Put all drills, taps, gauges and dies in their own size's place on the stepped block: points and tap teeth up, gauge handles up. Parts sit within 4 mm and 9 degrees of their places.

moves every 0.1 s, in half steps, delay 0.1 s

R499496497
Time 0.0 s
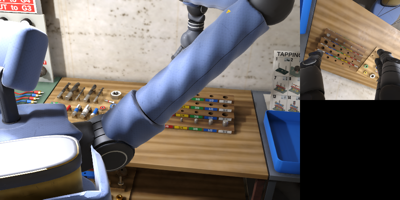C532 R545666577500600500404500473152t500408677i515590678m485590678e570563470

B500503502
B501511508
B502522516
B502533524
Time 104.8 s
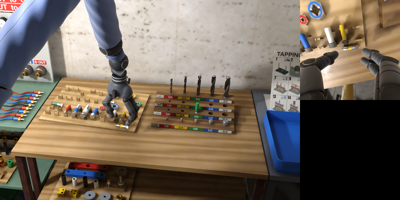C532 R472721576500600501589500455067t500454676i515544678m485544678e457546506

Rm500496502
Rm500490498
Rm500490498
Rm500490498
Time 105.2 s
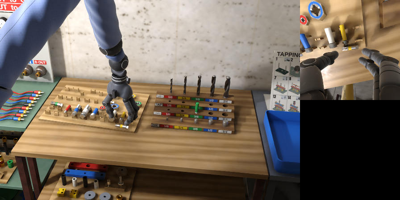C532 R472722576500600501589500455063t500454676i515544678m485536678e457546506

Rm500490498
Rm500490497
Rm500490497
Rm500490497
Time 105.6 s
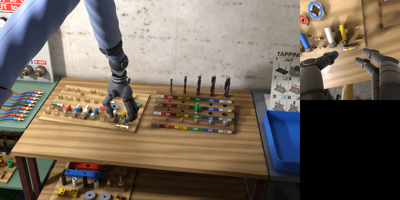C532 R472721576500600501589500455057t500454676i515544678m485524675e457546506

Rm500490496
Rm500491496
Rm500491496
Rm500496501
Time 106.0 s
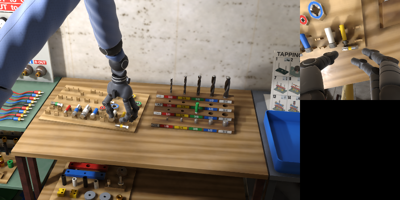C532 R472721576500600501589500455051t500454676i515544678m485512671e457546506

Rm500491495
Rm500491495
Rm500491495
Rm500492495
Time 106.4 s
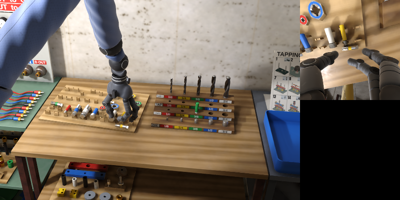C532 R472721576500600501589500455046t500454676i515544678m485502666e457546506

Rm500492495
Rm500492494
Rm500492494
Rm500492494
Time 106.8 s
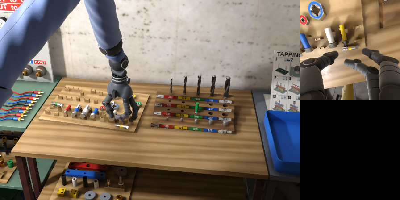C532 R472721576500600501589500455042t500454676i515544678m485493660e457546506

Rm500493495
hold
Rm500498498
hold
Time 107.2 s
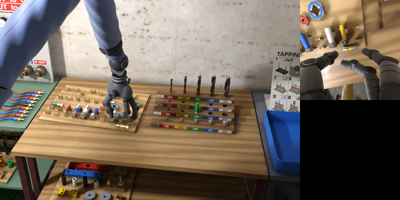C532 R472721576500600501589500455038t500454676i515544678m485485654e457546506

R501500498
R501510498
R501524498
R501532498
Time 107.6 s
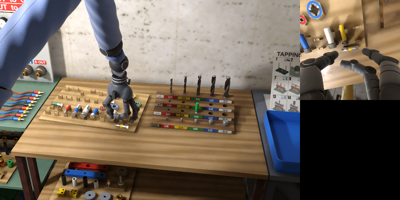C532 R472723576500600501589500455038t500454676i515544678m485485654e457547507

R501532498
R501526498
R501518498
R499508497
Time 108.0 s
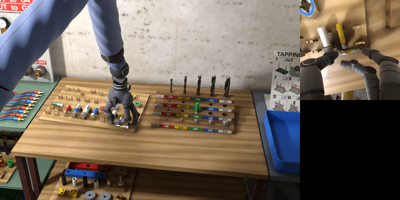C532 R473730577500600501589500455038t500454676i515544678m485485654e460552510

hold
hold
Rt500507500i500494500
Rt500503502i500497501
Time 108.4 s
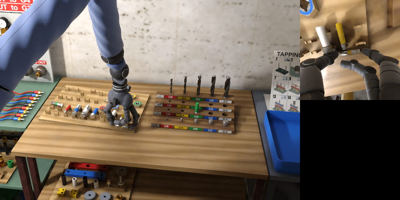C532 R472731577500600501589500455038t500455676i515544678m485485654e460553511

Rt500503502i500497501
Rt500503502i500497501
Rt500504501i500497501
Rt500505501i500497501
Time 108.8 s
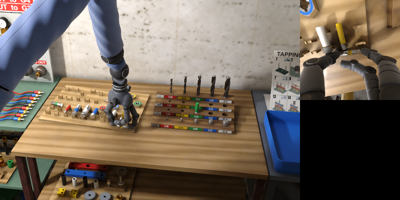C532 R472731577500600501589500455031t500459679i515541679m485485654e460553511

Rt500505501i500497501
Rt500505501i500497501
Rt500507500i500497501
Ri500497501
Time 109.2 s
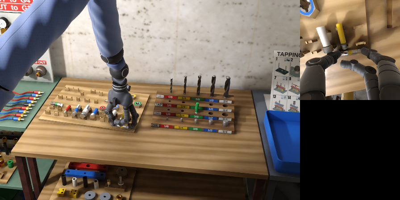C532 R472731577500600501589500455029t500461680i515541681m485485654e460552511

hold
Ri500496501
R501500496
R501486496
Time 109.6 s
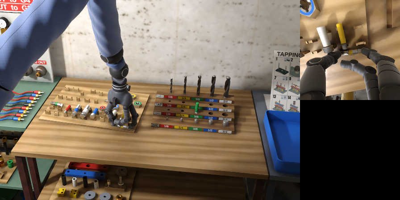C532 R472731577501600501589500455028t500462680i515541681m485485654e460552511

R499470497
R492450499500504500500
R480436503500510500500
R452444514500526500500
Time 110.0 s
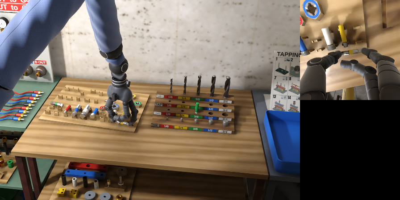C532 R471724577501600501588500453028t500464680i515543682m485485654e458549508

R427462523500540500500i500495500
R411478532499548502500
R407486535499552502500
R406488532500552500500
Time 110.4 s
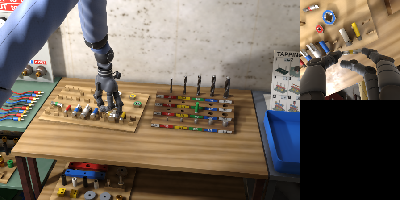C532 R455717583500600501570500429028t500464680i515543683m485485654e456545506

R407488531500552500500
R404490532500554500500
R404492532500552500500
R406494532499552502500
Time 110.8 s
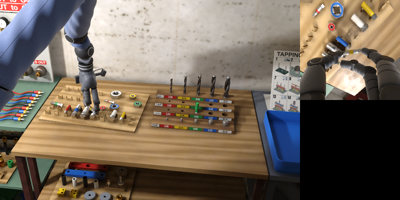C532 R435715591501600501537500407028t500464680i515543683m485485654e457550511

R406496532499554502500
R406498532502554501500
R404498532502552501500
R407500531500552500500e481544559
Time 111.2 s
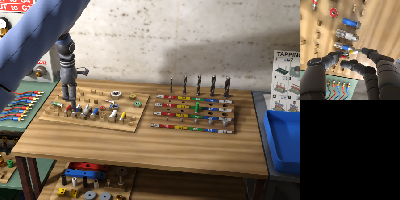C532 R415715599501600501498501400028t500464680i515543683m485485654e456557520

R409504529500550500500e474544561
R429518524502540501500
R451528515502528501500
R474532505502514501500
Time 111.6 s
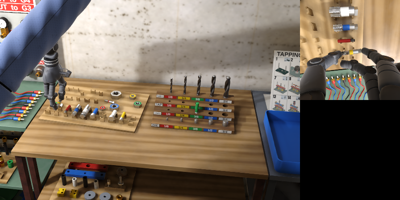C532 R397718605501600501465501406028t500464680i515543683m485485654e452566532

R491528501
R499514497501500503500
hold
R500496496
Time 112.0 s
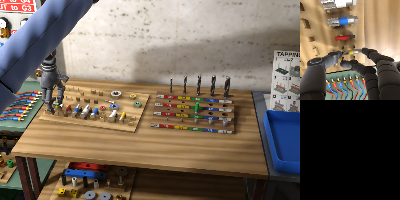C532 R395724606500600501462501408028t500464680i515543683m485485654e451571536

hold
hold
hold
R501496498
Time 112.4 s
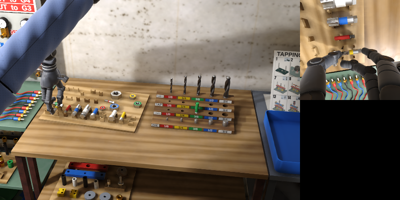C532 R395724606500600501462501408028t500464680i515543683m485485654e452571536

hold
hold
hold
hold
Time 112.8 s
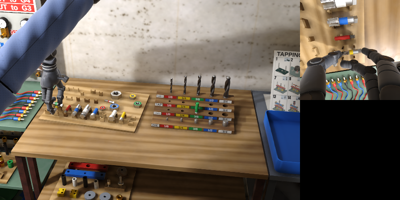C532 R395724606500600501462501408028t500464680i515543683m485485654e452571536

hold
R502498501498502499500
R503500503496502500500
R503502503494502500500
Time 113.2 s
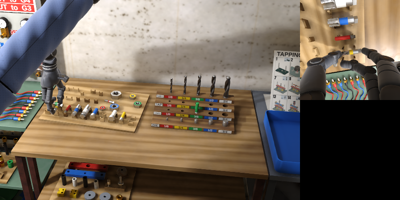C532 R396724606500600500461500408028t500464680i515543683m485485654e451571536

R504504501496502500500
R502504501
R501504498
R500502496
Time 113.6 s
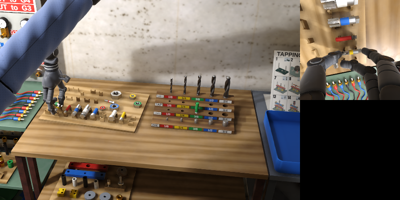C532 R396725607500600497460497408028t500464680i515543683m485485654e451573538

hold
hold
hold
Rt500493500i500503499
